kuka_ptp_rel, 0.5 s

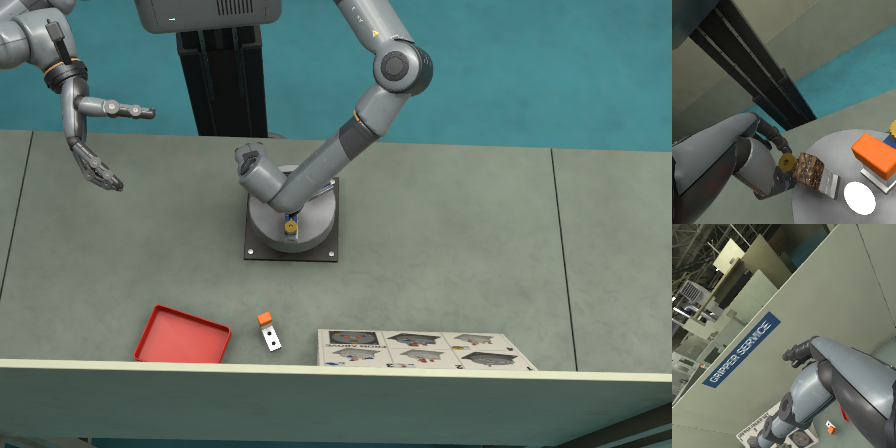R joints 29 64 11 128 -113 70 -62, 517 -138 628, 47 85 -22, 81 -52 -28, 96, tips 17 -13 122, 29 106 123, 6 107 125, -18 107 121. L joints 76 43 -106 92 -58 68 58, 342 58 148, -1 1 -100, 98 18 0, 10, tips 15 -28 123, 25 -65 125, 6 -45 64, -13 -42 57. Torso joints 884. Camera 1108 42 1641, -38 10 -92, 15 99 5

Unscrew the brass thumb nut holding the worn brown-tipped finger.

R: PTP_REL {A1 -0.54, A2 -0.05, A3 0.50, A4 -0.06, A5 0.24, A6 -0.15, A7 -0.38}
L: PTP_REL {A1 2.57, A2 -5.74, A3 -0.87, A4 -2.44, A5 -3.82, A6 7.32, A7 -10.05}
L: GRIP(13.1)
L: SET_thumb({thumb_x -5.1, thumb_y 17.1, thumb_z 3.7})
L: SET_index({index_x 1.0, index_y -14.3, index_z 4.2})
L: SET_middle({middle_x 0.0, middle_y 0.6, middle_z 0.9})
